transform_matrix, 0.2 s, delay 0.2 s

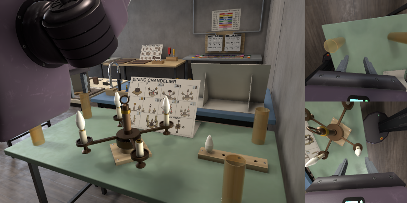R 360 80 1097, 1 -1 -100, -98 19 -2, 53. L 510 406 1018, 0 0 -100, 96 -26 0, 46. Base. Camera -231 -474 1308, 87 37 -33, 37 -93 -5
right matrix: -0.188 -0.982 0.014 0.360 -0.982 0.187 -0.011 0.080 0.008 -0.016 -1.000 1.097; gripper: 0.053
left matrix: 0.264 0.965 -0.003 0.510 0.965 -0.264 0.001 0.406 0.000 -0.004 -1.000 1.018; gripper: 0.046
base: 0.000 0.000 0.000

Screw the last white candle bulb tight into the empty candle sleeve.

right matrix: 0.341 -0.940 0.008 0.393 -0.940 -0.341 -0.004 -0.002 0.006 -0.006 -1.000 1.102
left matrix: 0.264 0.964 -0.003 0.511 0.965 -0.264 0.003 0.405 0.002 -0.004 -1.000 1.018
